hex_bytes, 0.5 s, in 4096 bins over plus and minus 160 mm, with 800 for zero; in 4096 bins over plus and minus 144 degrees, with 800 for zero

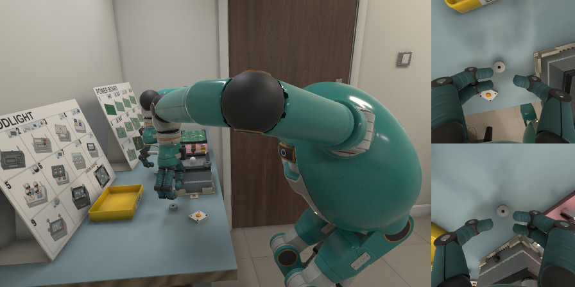R -224 326 850, 0 100 0, 60 0 80, 30, tips 0 -24 129, 12 23 131, -12 22 130. L -123 320 613, 0 100 0, 25 0 97, 30, tips 0 24 130, 12 -23 131, -12 -23 131. Base. Camera 365, -1 28 96, 100 3 0

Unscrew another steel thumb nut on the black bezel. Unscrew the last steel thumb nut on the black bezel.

6D788C59D7FF800B21C2F8008008008008008008008008007179EB5A2802802B22C28800800800800800800800800800800800800
